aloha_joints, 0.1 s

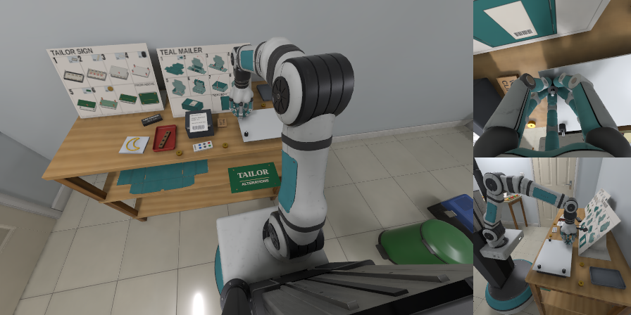R joints -3 21 90 0 69 160, 614 29 849, 0 0 -100, -92 -39 0, 15, tips 0 -15 146, 16 -5 147, 10 13 147, -8 12 147, -13 -4 147. Torso joints 427. Base. Head -11 55. Camera 12 172 1362, 56 -11 -82, -20 -98 0
[-0.050, 0.361, 1.579, 0.003, 1.196, 2.791, 0.10, 0.000, -0.015, 0.146, 0.016, -0.005, 0.147, 0.010, 0.013, 0.147, -0.008, 0.012, 0.147, -0.013, -0.004, 0.147, 0.427, 0.000, 0.000, 0.000, -0.200, 0.964]

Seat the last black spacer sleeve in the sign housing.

[-0.050, 0.361, 1.581, 0.002, 1.196, 2.801, 0.10, 0.000, -0.015, 0.146, 0.017, -0.005, 0.146, 0.010, 0.014, 0.146, -0.009, 0.012, 0.146, -0.014, -0.005, 0.146, 0.427, 0.000, 0.000, 0.000, -0.200, 0.964]
